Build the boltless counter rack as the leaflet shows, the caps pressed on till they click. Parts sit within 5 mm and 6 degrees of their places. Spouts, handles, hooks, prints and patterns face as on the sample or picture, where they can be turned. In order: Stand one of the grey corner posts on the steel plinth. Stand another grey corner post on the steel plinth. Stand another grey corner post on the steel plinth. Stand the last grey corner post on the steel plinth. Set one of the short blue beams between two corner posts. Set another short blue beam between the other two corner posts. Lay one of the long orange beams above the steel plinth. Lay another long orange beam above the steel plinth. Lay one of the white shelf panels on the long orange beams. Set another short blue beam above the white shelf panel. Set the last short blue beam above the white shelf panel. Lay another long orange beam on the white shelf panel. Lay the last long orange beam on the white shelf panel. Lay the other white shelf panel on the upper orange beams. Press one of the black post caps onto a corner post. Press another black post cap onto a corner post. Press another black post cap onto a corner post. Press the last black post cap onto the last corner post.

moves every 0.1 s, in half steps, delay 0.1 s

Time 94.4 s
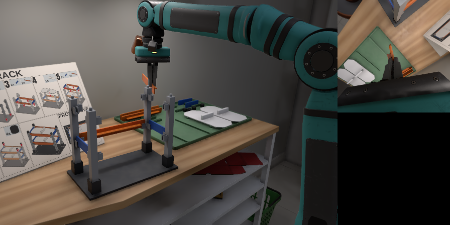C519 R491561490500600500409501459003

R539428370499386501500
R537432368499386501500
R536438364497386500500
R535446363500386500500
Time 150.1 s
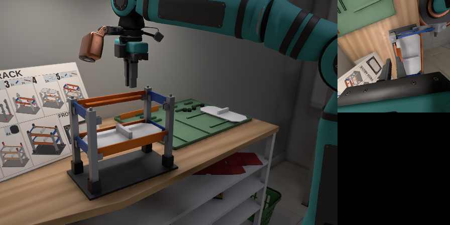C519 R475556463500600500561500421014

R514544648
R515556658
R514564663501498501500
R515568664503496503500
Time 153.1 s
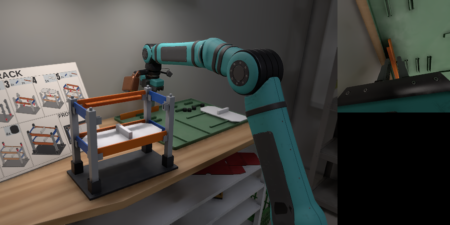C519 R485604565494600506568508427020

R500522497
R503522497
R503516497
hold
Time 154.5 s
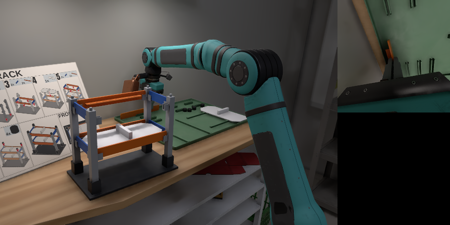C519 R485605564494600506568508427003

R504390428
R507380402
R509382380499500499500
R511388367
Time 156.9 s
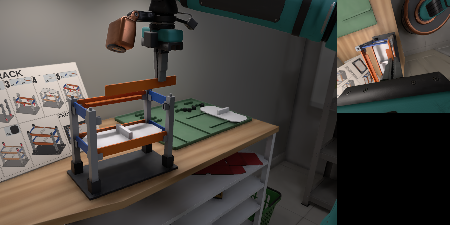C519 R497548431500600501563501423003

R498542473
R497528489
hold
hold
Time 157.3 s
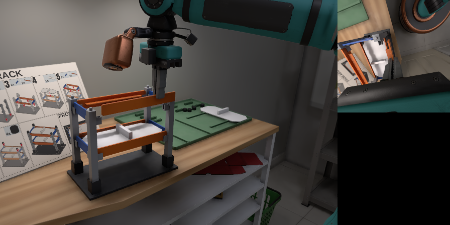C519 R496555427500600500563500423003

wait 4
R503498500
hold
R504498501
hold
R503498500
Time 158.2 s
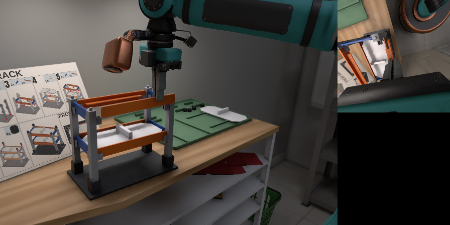C519 R496555427500600500563500423003

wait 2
R496500507
R487502516
R482502524500498500500
R480502526
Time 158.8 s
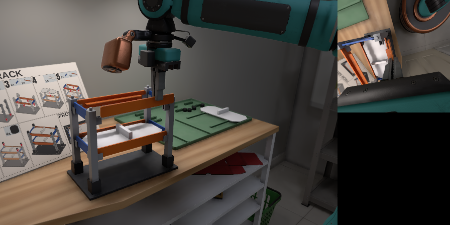C519 R495556429500600500564500423003

R489502523
R496500516
R499500513500502500500
R496500510500506500500
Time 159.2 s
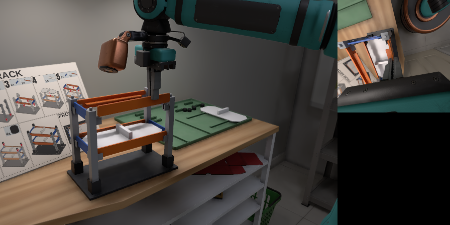C519 R493556432500600500564500423003

R494500509500508500500
R494502506
R497506503
R500512500
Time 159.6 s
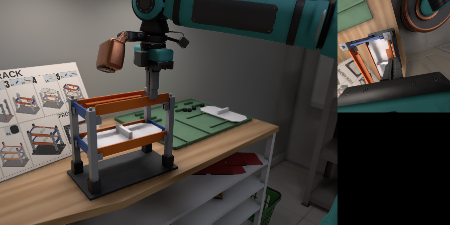C519 R492557433500600500561500421003

R501516499
R501518499
R501518499
R501516499
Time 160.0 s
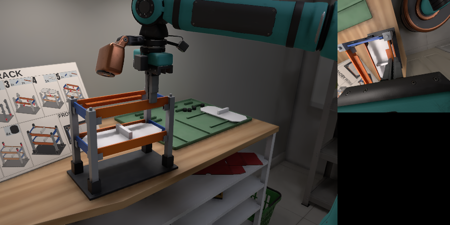C519 R492560433500600500561500421003

hold
hold
hold
hold
R503500500500500500511
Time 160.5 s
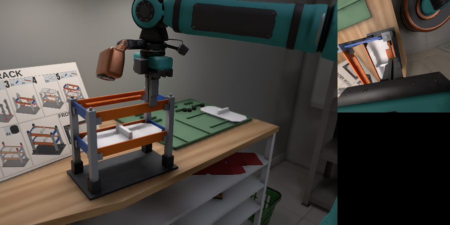C519 R492561433500600500561500421003

hold
hold
R501498499
R501488499
R501472499
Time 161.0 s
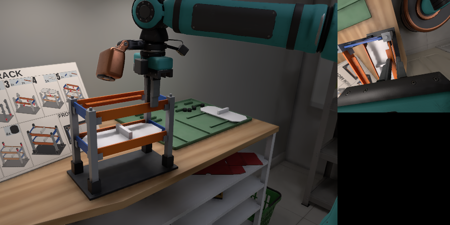C519 R492561433500600500561500421014

R509456511
R519444532
R534448565
R553460600
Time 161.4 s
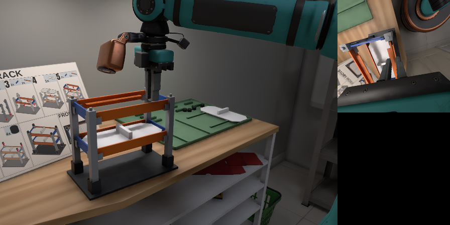C519 R493555436500600500561500421014

R570480625500500500514
R581500642
R587518648
R589530649501498499500
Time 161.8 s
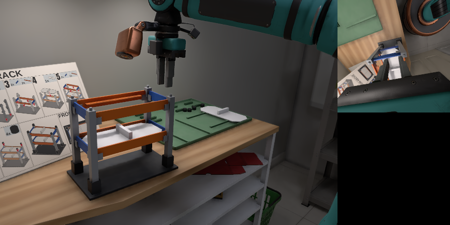C519 R503552455499600499561500421028

R590540648
R590546645
R588550644503496500500
R590554642
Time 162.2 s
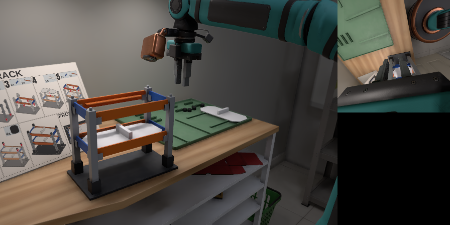C519 R517558479499600499562499422028

R588558641503496500500
R588560641503496497500
R587562640503496497500
R587564640503496497500
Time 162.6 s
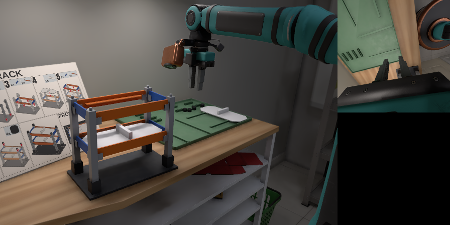C519 R531568502499600499564500423028

R587566640501496499500
R586566638501496499500
R586568638501496499500
R586570635501496499500
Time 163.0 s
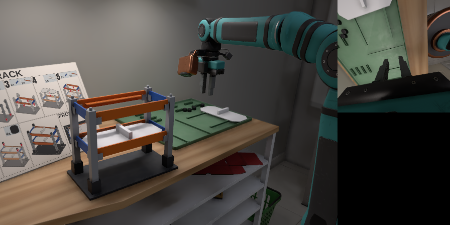C519 R544578525499600499566500425028

R586570635501496499500
R584570637501496499500
R580570632
R574568624
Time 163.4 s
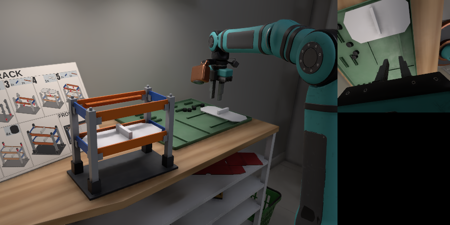C519 R557589547500600499567500426028

R563562604503498500500
R547554578
R530540549
R516526527
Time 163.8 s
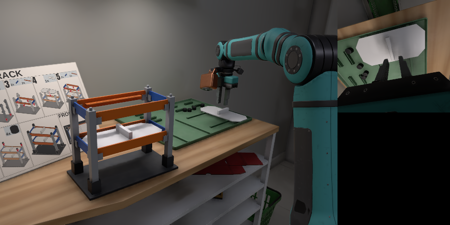C519 R567600563499600500568500427028

hold
hold
R501500499
hold
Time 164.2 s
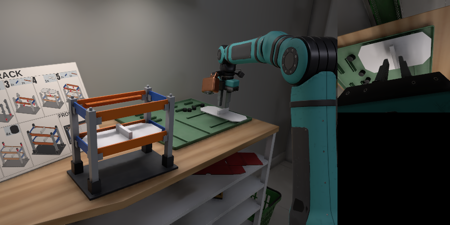C519 R568602566500600500568500427028

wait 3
R500496497
hold
hold
R501508496
R501522496
R501532496
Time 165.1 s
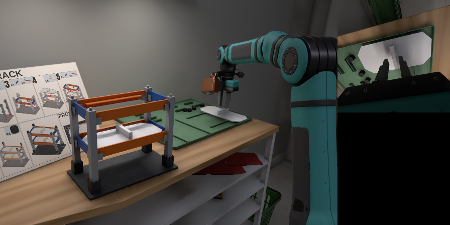C519 R568604566500600500568500427028

R501532496
R501524496499500499500
hold
hold
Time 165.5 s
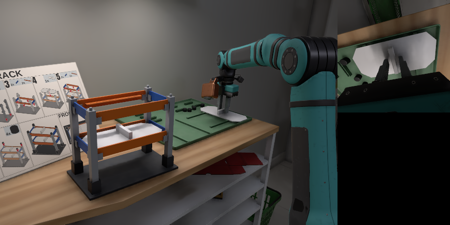C519 R568609565500600500568500427028

R501498499500500500472
hold
hold
R500498497
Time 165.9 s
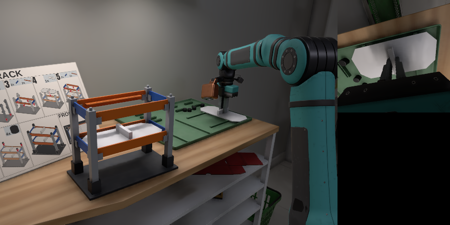C519 R568609565500600500568500427011

R500494497
R500482497
R499462493
R491432480501498501500
R481406462501496501500
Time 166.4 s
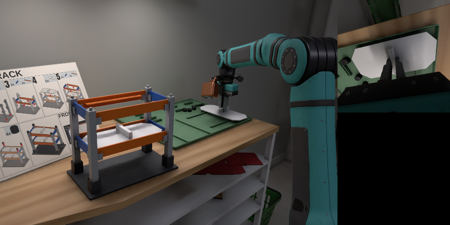C519 R568605565500600500568500427011

R464388437500490500500
R449380415501482499500
R434382399501472499500
R426390387503464500500
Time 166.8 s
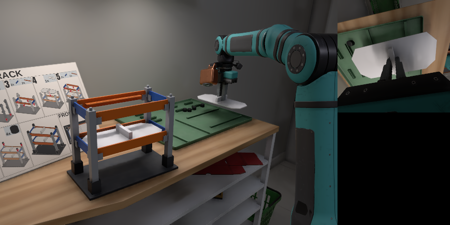C519 R560587553501600501574500433011

R420398382503456500500
R416406377503450500500
R413414375503446500500
R410420372503444500500
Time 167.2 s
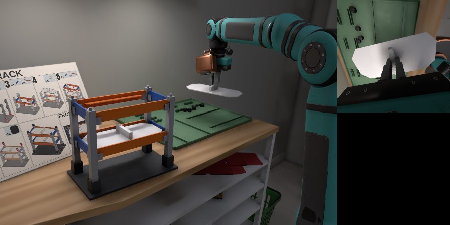C519 R547572534500600503589501454011

R409426370503442500500
R405430369503442500500
R403436368503442500500
R402440366503442500500
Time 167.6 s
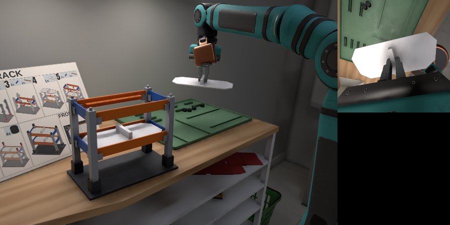C519 R532560514500600505599501485011

R402444366503442500500
R399448366503442500500
R397452365501444501500
R396456363501444501500
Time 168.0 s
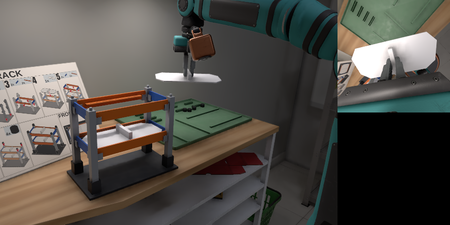C519 R516552493499600506599500516011

R396460363501444501500
R396464361501444501500
R395470362501450501500
R393474361501456501500
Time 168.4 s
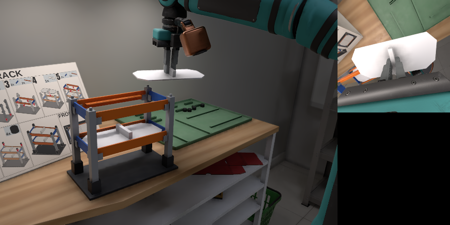C519 R499547471497600507589500545011

R393482361501466501500
R395490362501472501500
R402504369
R412516382499490501500
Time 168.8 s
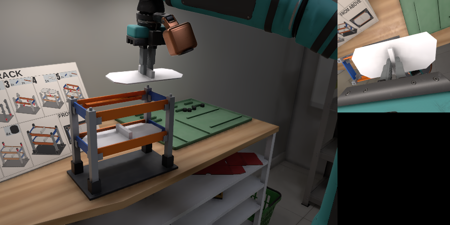C519 R483545449495600508580499559011

R432528407499496501500
R453534434
R473530462
R487520482
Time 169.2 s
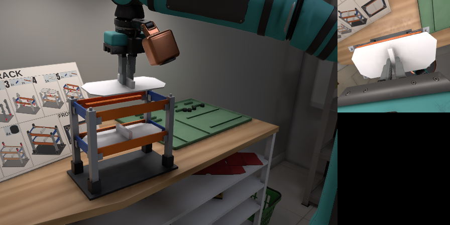C519 R473550437495600507579500561011

hold
hold
hold
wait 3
R503498500
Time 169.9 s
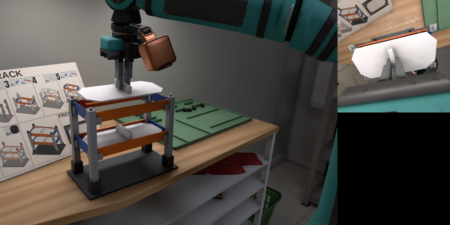C519 R473551436495600507579500561011

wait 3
R503506500
R503514500
R504518501501500501500
R503518500
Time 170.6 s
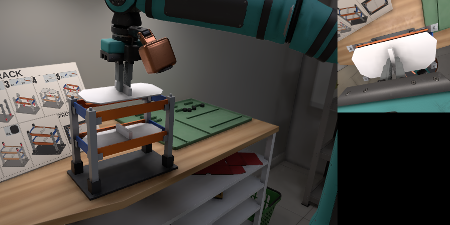C519 R473553436494600507579500561011

R503518500
R501518499
R504512496
R507506493499500499500
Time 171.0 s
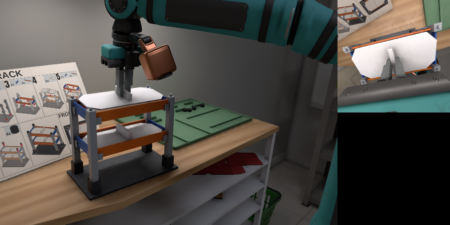C519 R473557436494600508579500561011

R507506493494498494500
R506506497489498492500
R501510501487500490500
R499508504490500493500
